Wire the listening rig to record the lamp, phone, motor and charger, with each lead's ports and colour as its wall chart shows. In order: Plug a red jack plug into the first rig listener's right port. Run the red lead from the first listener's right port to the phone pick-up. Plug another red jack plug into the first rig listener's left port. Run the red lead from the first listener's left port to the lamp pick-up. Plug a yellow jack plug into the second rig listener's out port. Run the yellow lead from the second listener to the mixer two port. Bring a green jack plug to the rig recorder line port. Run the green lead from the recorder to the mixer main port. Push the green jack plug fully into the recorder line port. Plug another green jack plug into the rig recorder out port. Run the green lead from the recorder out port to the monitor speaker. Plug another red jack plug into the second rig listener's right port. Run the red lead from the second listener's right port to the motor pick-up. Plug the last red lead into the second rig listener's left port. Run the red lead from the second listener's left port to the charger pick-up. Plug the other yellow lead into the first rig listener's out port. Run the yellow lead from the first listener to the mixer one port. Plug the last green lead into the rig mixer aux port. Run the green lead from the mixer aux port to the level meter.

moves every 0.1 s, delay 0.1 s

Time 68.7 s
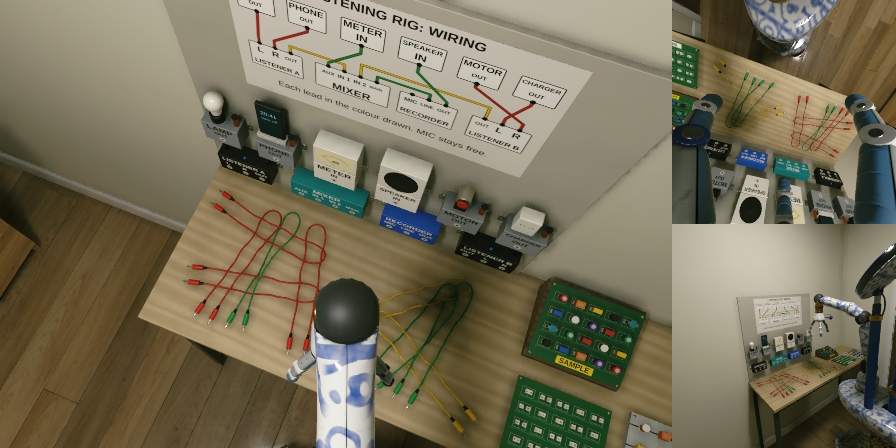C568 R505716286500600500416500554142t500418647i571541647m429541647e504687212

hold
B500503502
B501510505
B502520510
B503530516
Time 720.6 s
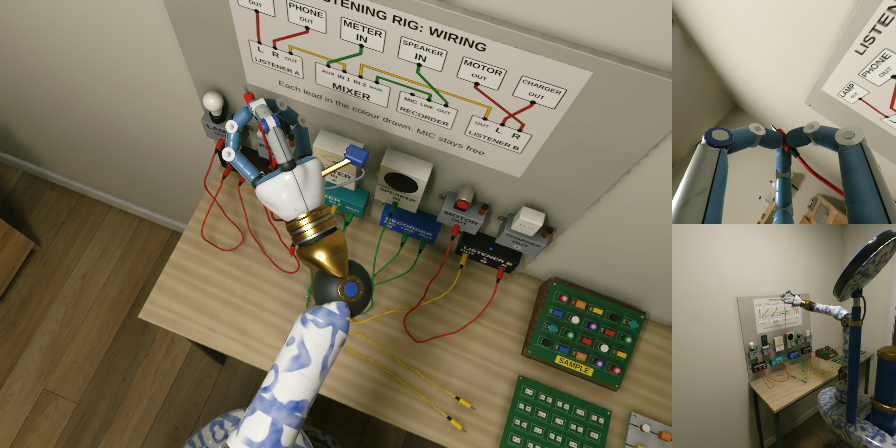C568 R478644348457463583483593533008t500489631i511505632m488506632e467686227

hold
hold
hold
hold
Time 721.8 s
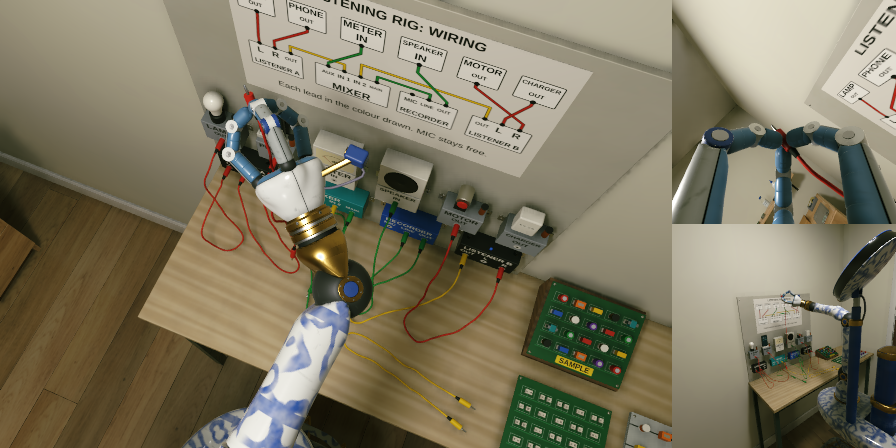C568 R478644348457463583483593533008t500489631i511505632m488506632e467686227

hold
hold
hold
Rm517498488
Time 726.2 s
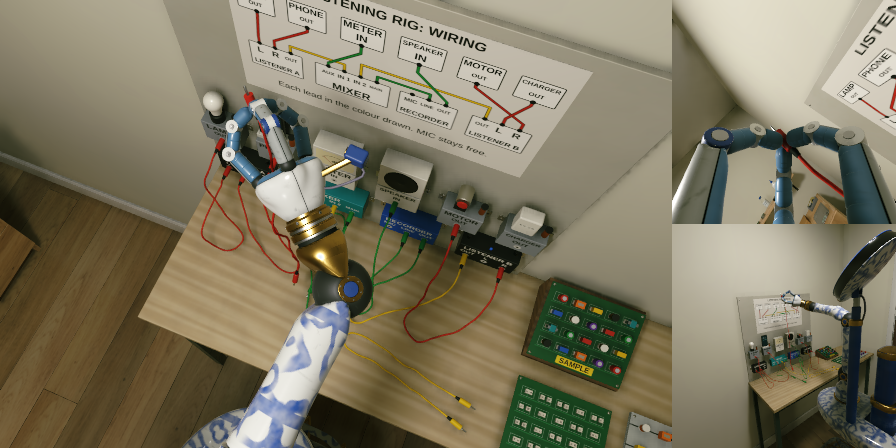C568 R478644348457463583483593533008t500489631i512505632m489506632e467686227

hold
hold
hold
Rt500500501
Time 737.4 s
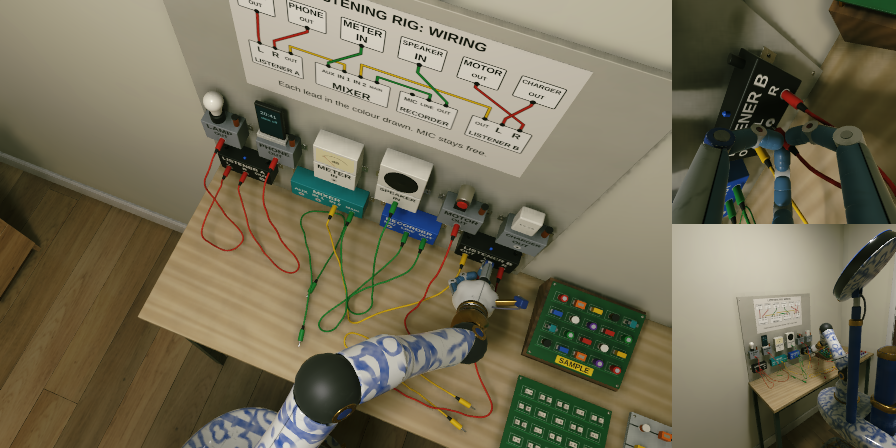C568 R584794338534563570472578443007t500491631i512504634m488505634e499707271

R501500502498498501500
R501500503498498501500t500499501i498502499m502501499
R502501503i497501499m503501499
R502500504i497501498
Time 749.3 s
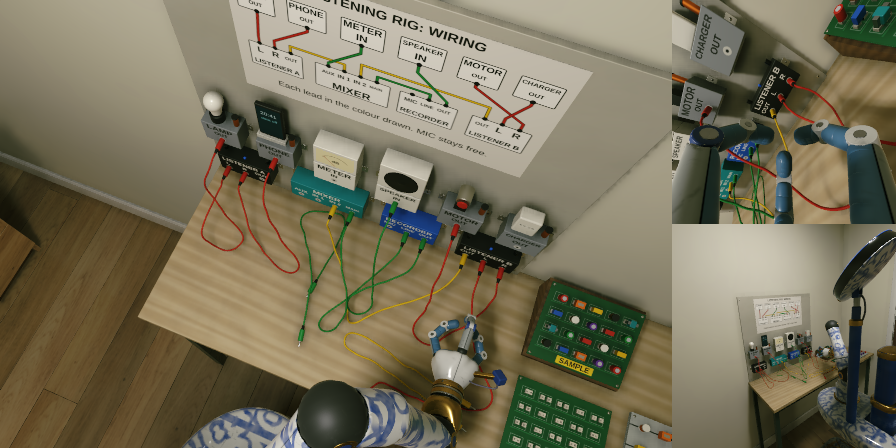C568 R570786309537530588488595472025t500479632i518510632m482510632e501702261

R494497490
R499500498498499501500
hold
hold
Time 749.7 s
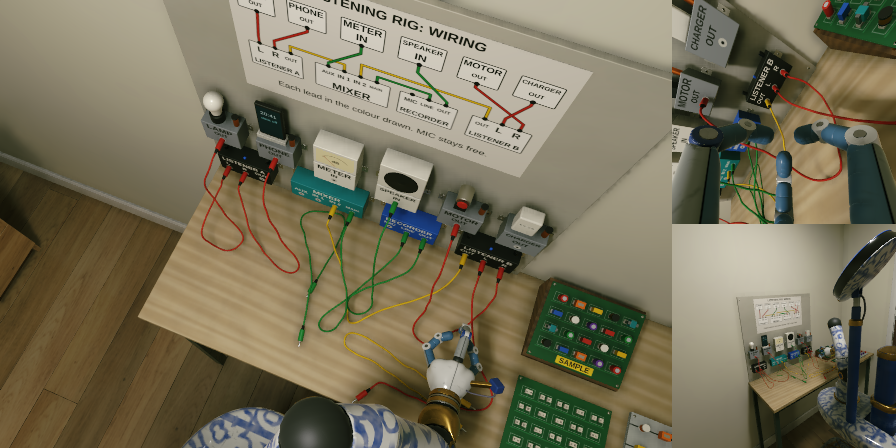C568 R568785305535537586486593465026t500479632i518510633m482511632e496697255

R491504493498491498500
R481509487496481495500
R480511485495475494500
R481510487495472493500
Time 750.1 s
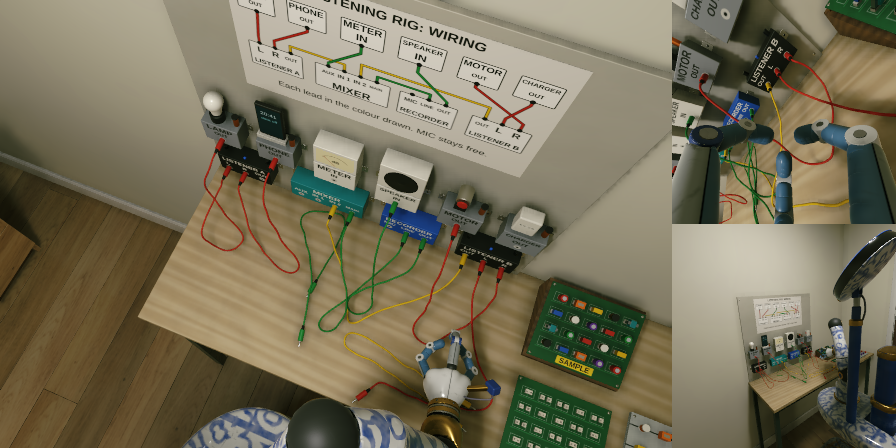C568 R562787301521540589497592460026t500479632i518510633m482511632e498698255

R483509488495470493500
R485508489494470493500e519515508
R487507490494471494500e516514510
R486507491494470494500
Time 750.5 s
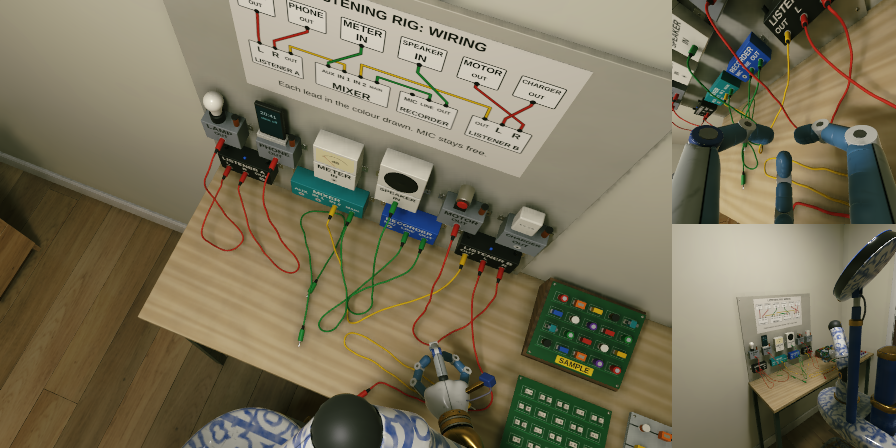C568 R554791296487547587525587457026t500479632i518510633m482511632e506703257

R487507491495470493500
R487506492495471493500
R488506493494471493500
R487506493494470493500
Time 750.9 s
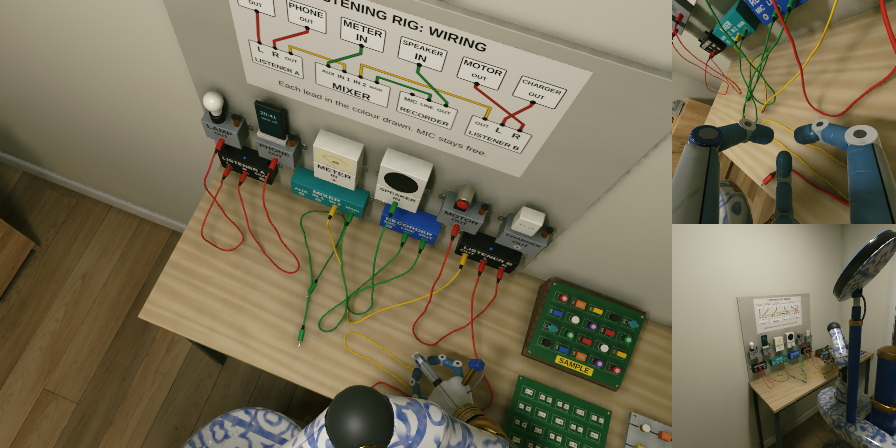C568 R547795292457557570551579467026t500479632i518510633m482511632e511708260

R487506494495471493500
R487506494495471493500
R487507493494471493500
R486507493494471493500e490503516
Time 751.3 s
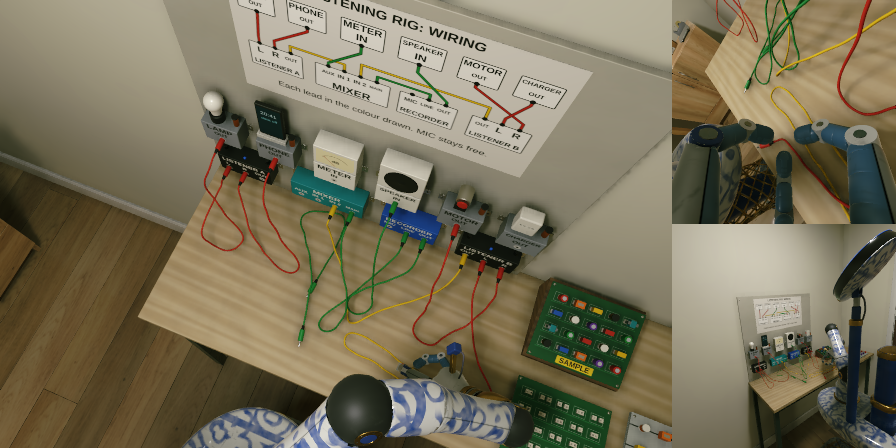C568 R541798288439567542570571488026t500479632i518510633m482511632e511710264

R485507494494471493500
R484507494494471493500
R484508493494471493500
R483509492494471493500
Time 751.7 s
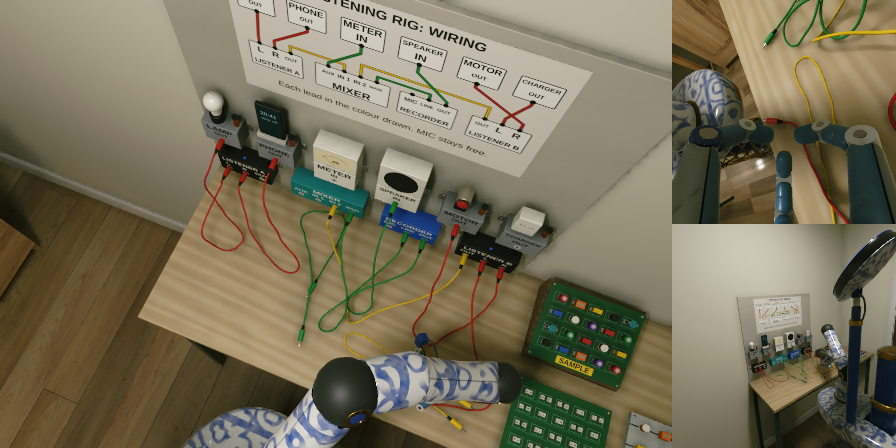C568 R534801284436576507576563514026t500479632i518510633m482511632e506711270

R481511492494471493500
R481514492494472493500
R484517494495476493500
R489518496496482495500
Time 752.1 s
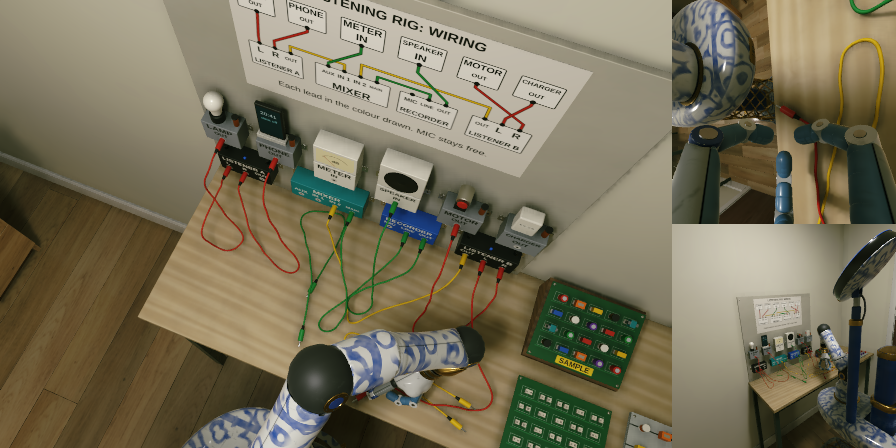C568 R527807279448582475571558541026t500479632i518510633m482511632e497709275

R494512498498490497500
hold
hold
hold
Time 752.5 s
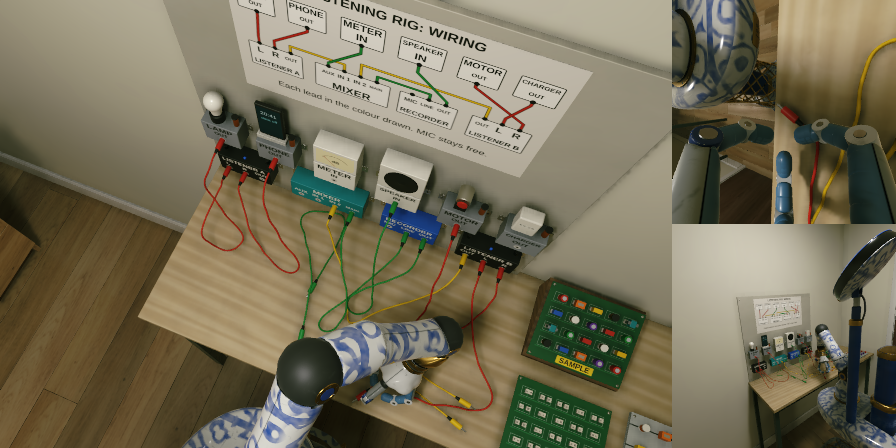C568 R525811278455583467567556548026t500479632i518510633m482511632e493709277

R491503499
R482506498500499500500
R482509499
R488512500500499500500
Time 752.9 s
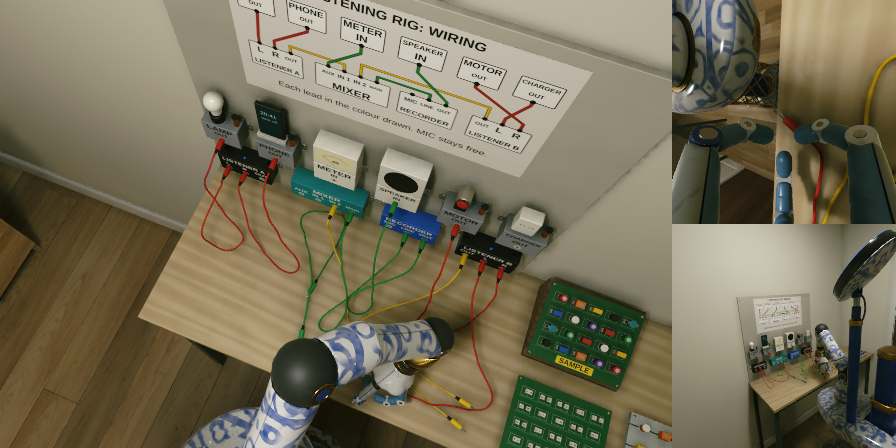C568 R520813278455583467567556549026t500479632i518510633m482511632e491707277

R494512500
R498511500
hold
Re499503504
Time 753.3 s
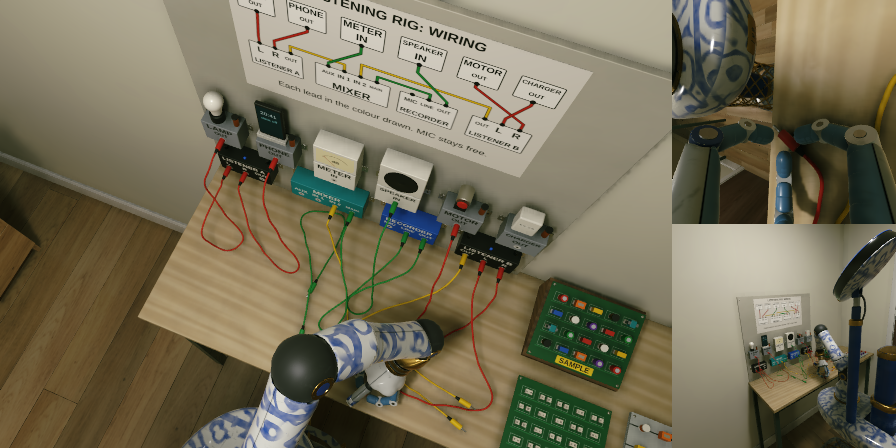C568 R517818278455583466567556549026t500479632i518510633m482511632e491709279

R500500500500500500500
hold
R500500500t500503500i498499500m502499500
R500503499500501500500t500506500i496498500m507496500
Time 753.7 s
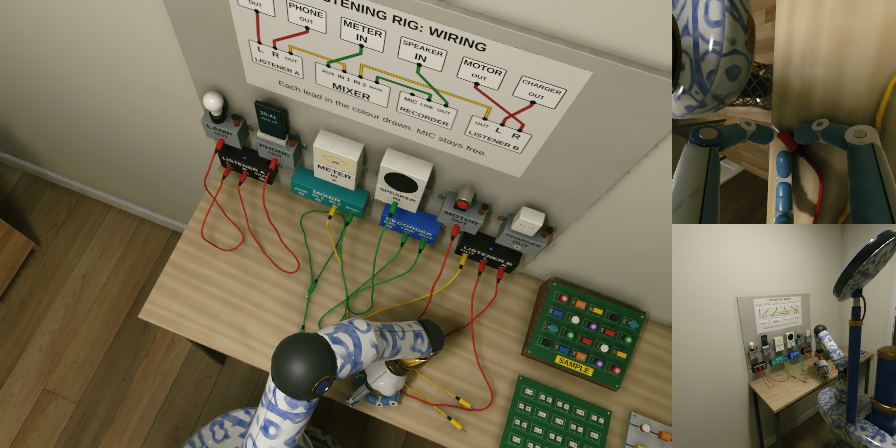C568 R518818278455583466567556549026t500479632i518510633m482511632e491709279

R500505498i496498500m504498500
R500504499500501500500t500504500i496498500m504497500
Rt500504500i496498500m504497500
Ri495498500m504498500
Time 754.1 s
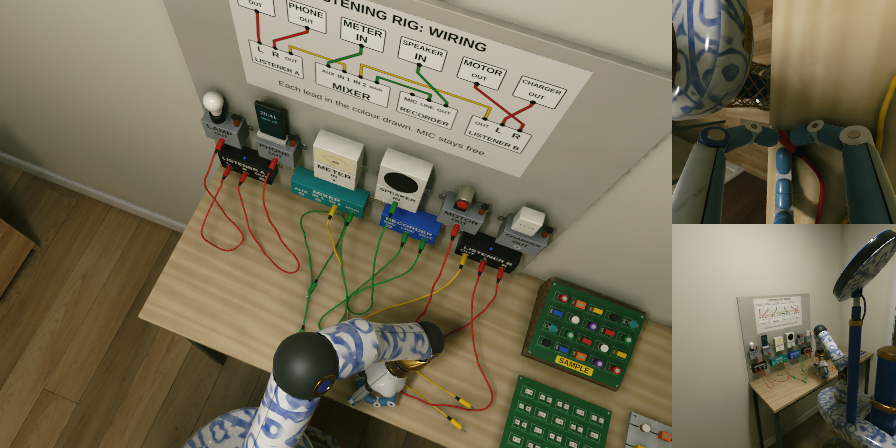C568 R518820278455583467567556548014t500485633i514507633m487507632e491710280

Rt500500499i498500499m501500499
Rt500502498i496498497m504499497
hold
Rt500503499i494498497m506498497
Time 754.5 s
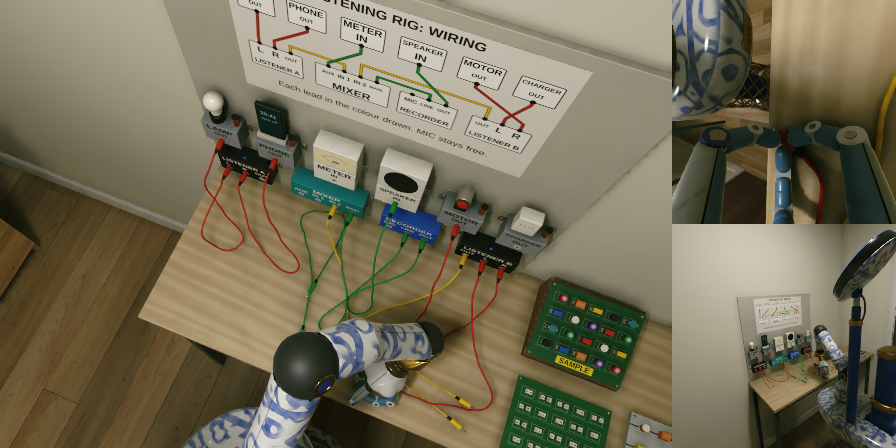C568 R518820278455583467567556548010t500487631i513506632m488506632e491710280

Rt500503499i493498496m506497496
R501497500i492497496m507497496
R504490500500501500500t500503499i491497495m508497495
R507484500500502500500i491497494m509497494
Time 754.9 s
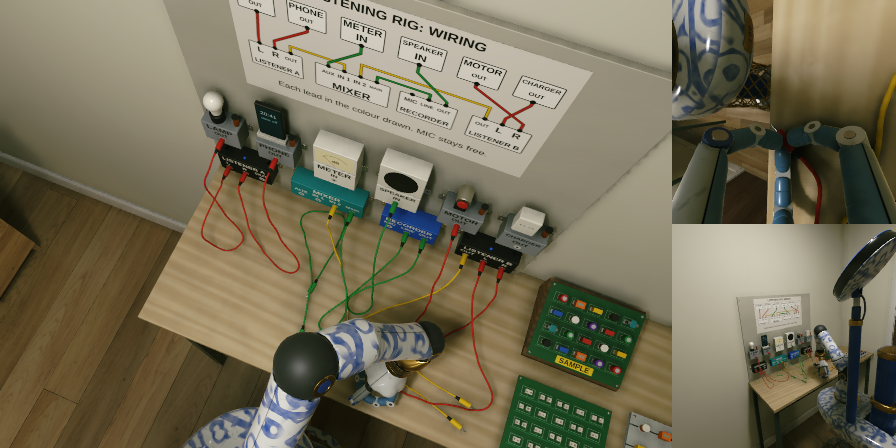C568 R518819277454583467567556548008t500490630i512505632m488505632e491710280

R509481500501504500500i490497493m510497493
R511476500501506500500t500502499i490496493m511496493
R513470500501509500500t500503499i489496492m512496492
R517461501502514501500i488495491m513496491
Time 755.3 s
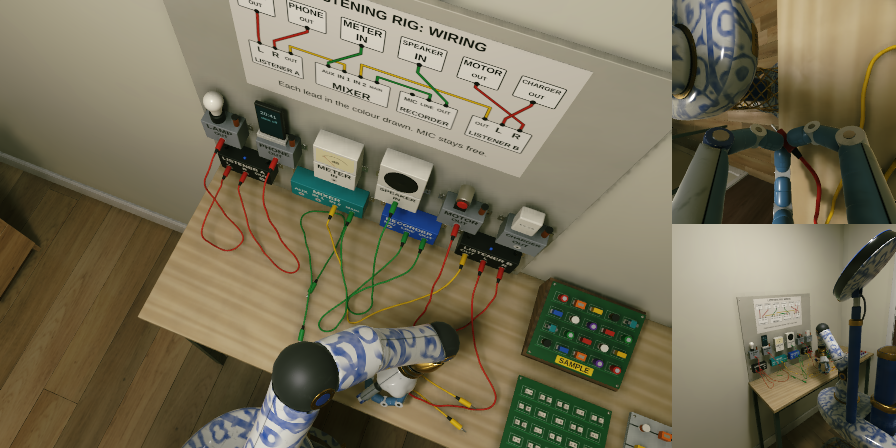C568 R522809278452583472571555544007t500491630i512505632m488505632e492706275

R522452500503519501500i487495491
R524447500504523500500t500503499i486495490m514496490e503490480
R525445500504526500500i485495489m515495489e503491481
R524445500505528501500t500504498i485494488m516495488e505491480
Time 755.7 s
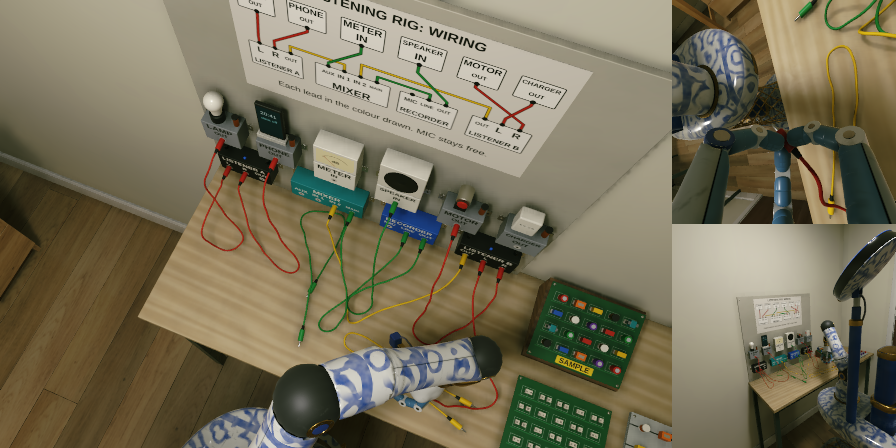C568 R532788279447585492582553523007t500491630i512505633m489505632e493701267

R524445499506530501500i484494488
R523447499505530501500t500503499
R522449500505530501500t500502500
R521451501506530501500t500501501i484495488m516496488
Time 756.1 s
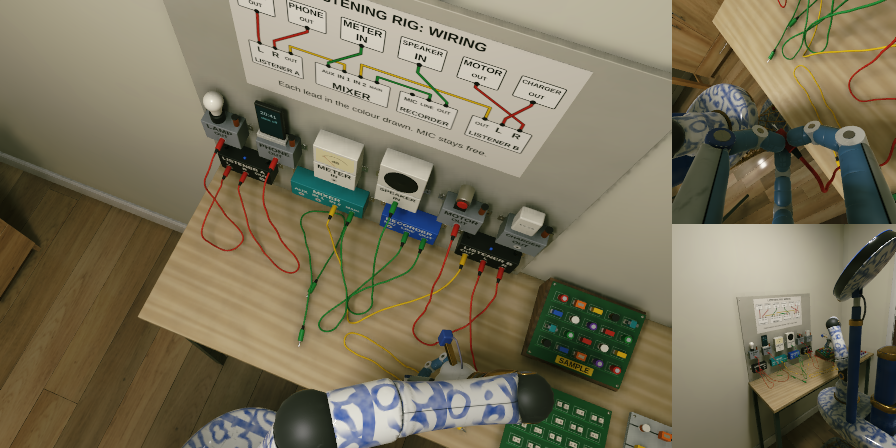C568 R542764279450584522584553490006t500492629i512505633m489505633e494697258

R520451500506531500500
R521453501506531500500i485496488m515497488
R523454504506531500500i485496489m515497489
R526463512506530500500t500500502
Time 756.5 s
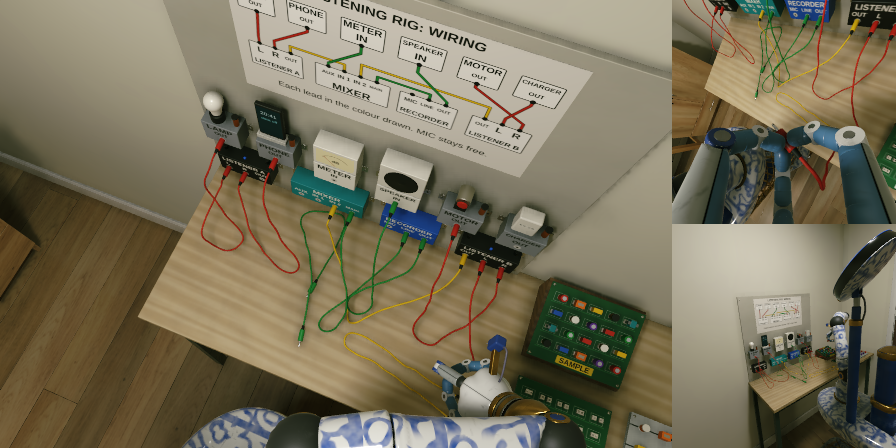C568 R552743281467581548572555457006t500492629i512506633m489505633e492694250

R530476523506530500500
R532494532506531500500e494500507
R530514538506531500500
R526528540506531500500t500499502i486496489m515498489
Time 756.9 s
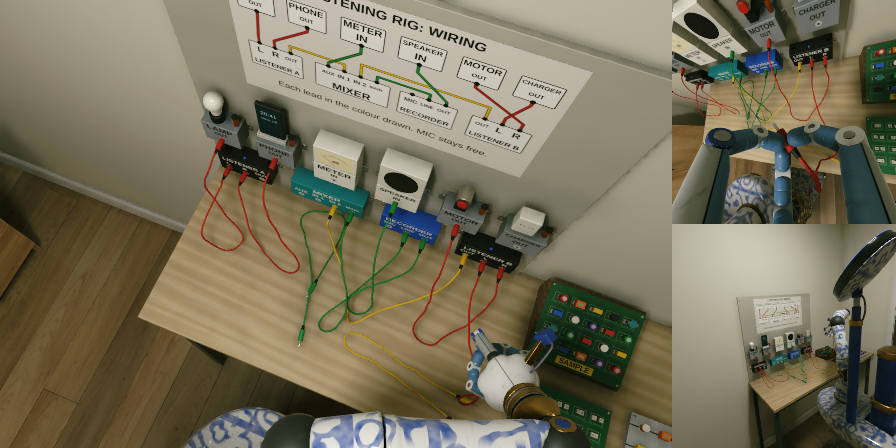C568 R566736292492577564547559434006t500492630i512506633m489505633e490693250

R524535541506531499500t500498502i486497489
R523537542505530498500t500498503i486497490m514498490
R523539544505529499500m514498490
R523536543505526499500t500500501
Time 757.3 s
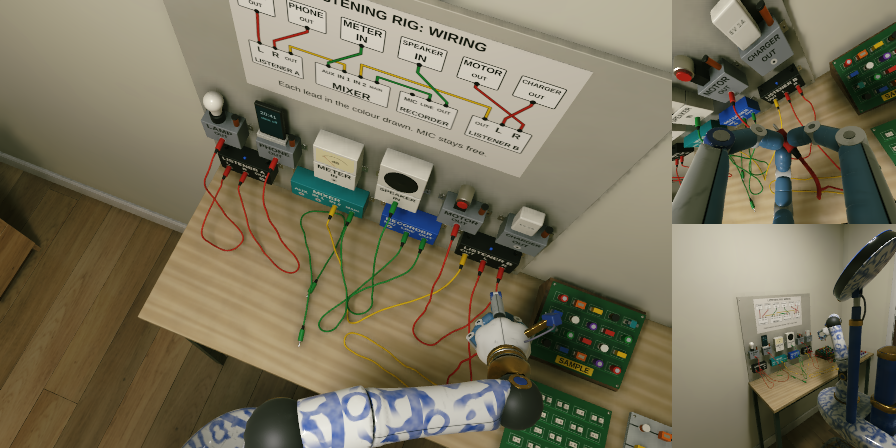C568 R578751310521571567515565426008t500490631i512506633m489505633e485693255

R522531540503521499500e499515533
R518523535502516499500t500499500i487497490m513498490e500517532
R515515531502512499500i487498491m513498491e501515526
R512505525502507499500e502512519
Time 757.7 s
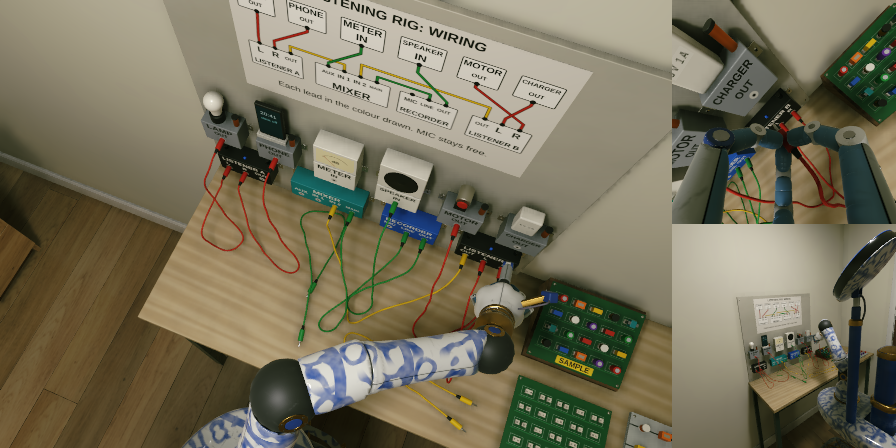C568 R588763327540568561493569428008t500489632i512506632m489506632e485701270

R509500521501504499500t500502500i484496488m515497489
R506498515t500504499i483496487m517496487
R502499507500501499500t500504498i483495486
Rt500503498i484496487m516496488
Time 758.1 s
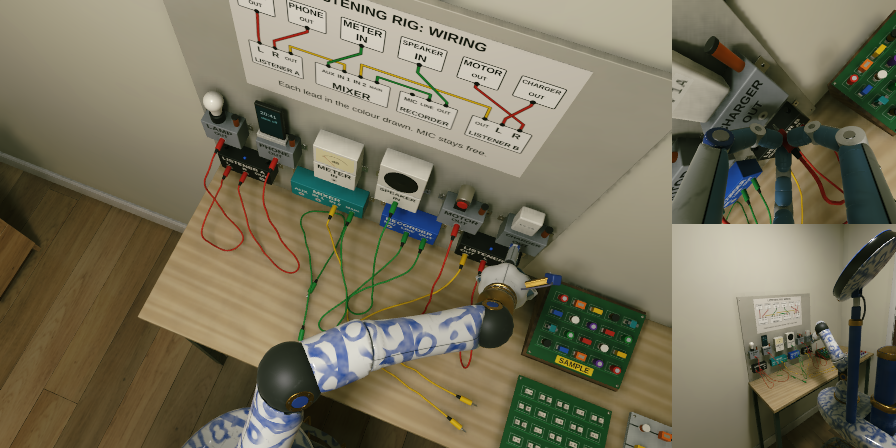C568 R591762334543568560491569428008t500489632i512506632m489506632e486704275

R500500500t500502499i484496489m515497489
Ri485497489
hold
Rt500501500
hold
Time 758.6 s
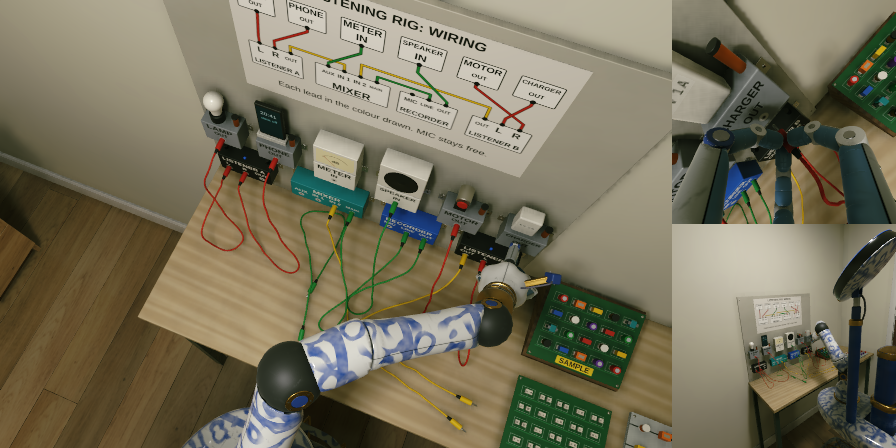C568 R591762334544568559491569428008t500490631i512506632m489506632e486704275

hold
R501499501504499498500
R501499503508498497500
R501499504510498496500t500500501
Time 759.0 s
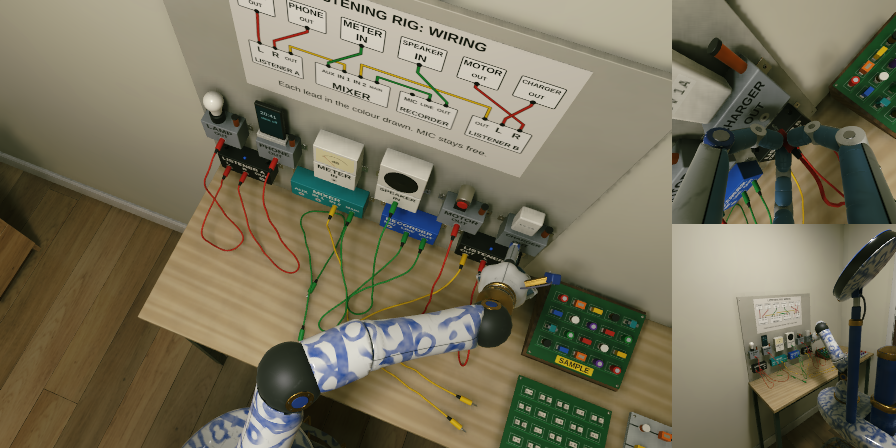C568 R591762334544566561492571430008t500490631i512506632m489506632e487704274

R501500504509498496500
R500499502506498498500
R500499500
R500500500500500500500
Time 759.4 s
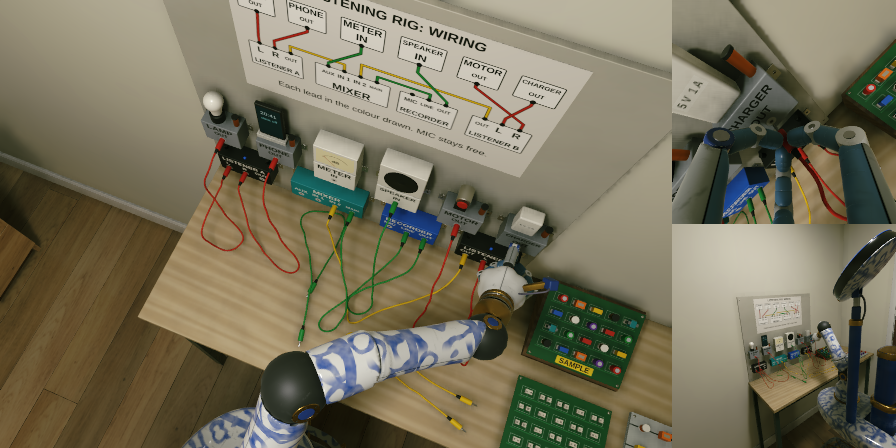C568 R592762336545555570498579439008t500490632i512506632m489506632e488702271

Ri485498489m515498490
hold
Rm514498490
R501500501498501501500
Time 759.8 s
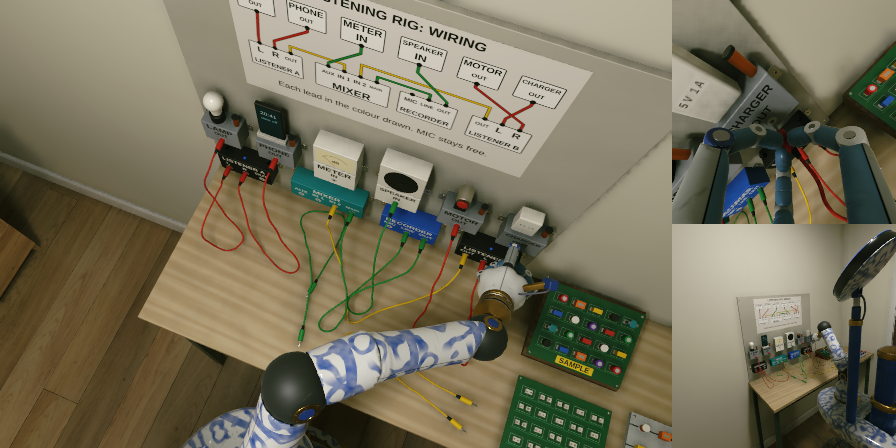C568 R592762336545555570498579439008t500490632i512506632m489506632e488702271

R502500502497501501500t500499501
R502500503
R502499504
R502499504t500501500m515497489
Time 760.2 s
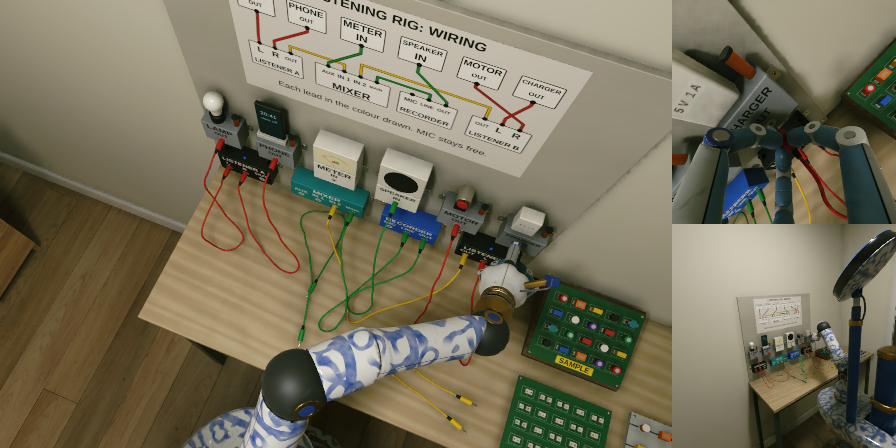C568 R592762337545558568496577437008t500489632i512506632m489506632e488703272

R501499503i484497489
hold
hold
Rt500506495i488494492m511493492
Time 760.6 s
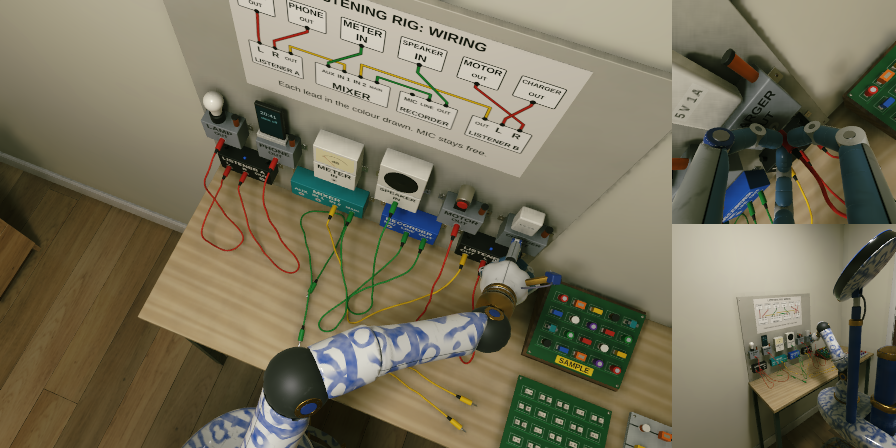C568 R593762338545558568496577437008t500490632i512506632m489506632e489704273

Ri489495492m511494492
R500500501501500500500t500504496
R500499501505499498500t500502499i488495492
R499498501510497496500i487495490m513494490
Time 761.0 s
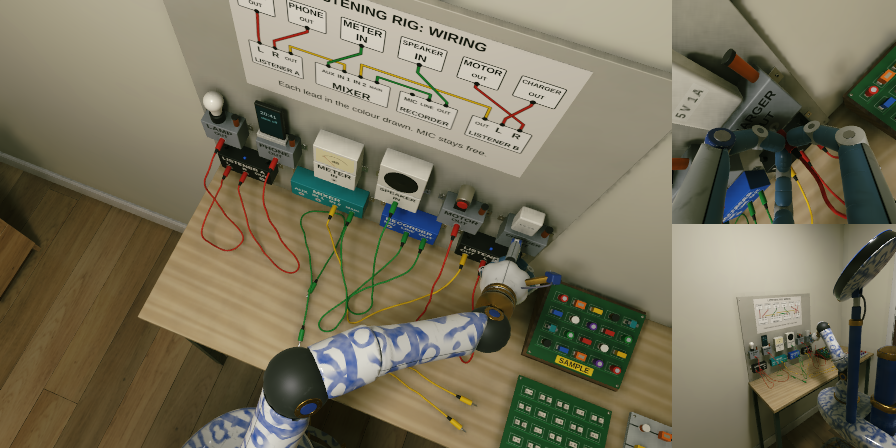C568 R593762338545557569497578438006t500493628i512505632m489506632e489703272

R499498500512497495500i486495490
R500499500512497496500
R501500501508498497500
R502500502i487496491m513496491
